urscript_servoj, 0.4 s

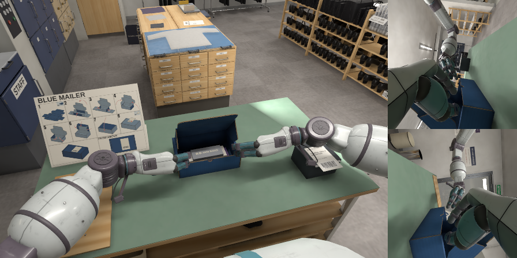R joints 58 49 -53 110 116 -30 -112, 657 -24 930, 62 56 -55, -41 83 38, 22, tips 22 37 153, 30 80 155, 6 79 154. L joints 53 62 -46 103 143 -46 -136, 660 200 929, 60 -58 -56, 43 82 -38, 23, tips 21 -36 153, 30 -79 155, 6 -79 154. Torso joints 482. Base. Camera 89 253 1535, 76 -14 -64, -21 -98 -3
servoj([1.0067, 0.8620, -0.9252, 1.9254, 2.0324, -0.5268, -1.9527]) # right
rq_move(208) # right
set_thumb([0.022, 0.037, 0.153]) # right
set_index([0.030, 0.080, 0.155]) # right
set_middle([0.006, 0.079, 0.154]) # right
servoj([0.9164, 1.0869, -0.7953, 1.7930, 2.4896, -0.7958, -2.3668]) # left
rq_move(207) # left
set_thumb([0.021, -0.036, 0.153]) # left
set_index([0.030, -0.079, 0.155]) # left
set_middle([0.006, -0.079, 0.154]) # left
set_torso([0.482])
set_base([0.000, 0.000, 0.0000])

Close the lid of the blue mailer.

servoj([1.0013, 0.8769, -0.9136, 1.9371, 2.0402, -0.5323, -1.9522]) # right
rq_move(207) # right
set_thumb([0.021, 0.036, 0.153]) # right
set_middle([0.006, 0.080, 0.154]) # right
servoj([0.9036, 1.1019, -0.7780, 1.7888, 2.5049, -0.8135, -2.3779]) # left
rq_move(206) # left
set_index([0.030, -0.080, 0.155]) # left
set_middle([0.006, -0.080, 0.154]) # left
set_base([0.000, 0.000, -0.0001])
